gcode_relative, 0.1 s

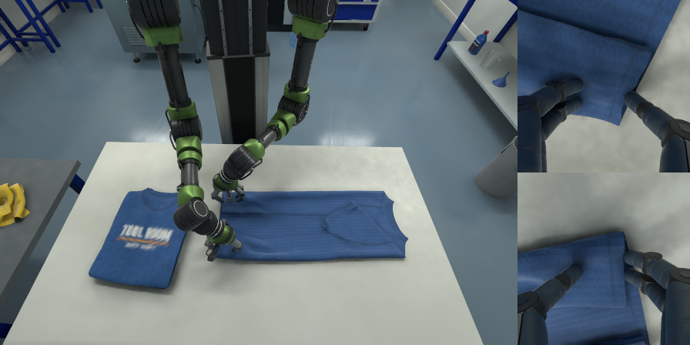R 571 -108 823, 0 0 -100, -30 -95 0, 44, tips 0 -31 146, 12 30 147, -12 30 147. L 381 -84 823, 0 3 -100, 9 -100 -3, 44, tips 0 31 145, 12 -30 147, -12 -30 147. Base. Camera 873 -23 1677, -58 6 -81, 11 99 0

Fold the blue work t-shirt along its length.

T1 G91 G1 X-0.3 Y-0.1 Z-0.5 A0.0 B0.0 C0.0 S44.2
T2 G91 G1 X0.0 Y0.1 Z-0.9 A0.3 B0.1 C0.0 S44.0
